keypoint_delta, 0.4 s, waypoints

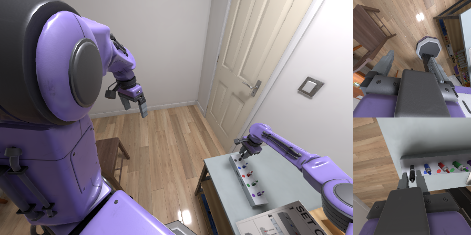R 400 638 366, 0 100 0, 21 0 -98, 24. L -185 336 412, 0 100 0, 86 0 -51, 94. Base. Camera 758, 0 68 73, 100 0 0

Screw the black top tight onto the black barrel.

R500501501469499473531499526 L500500500 B500500500
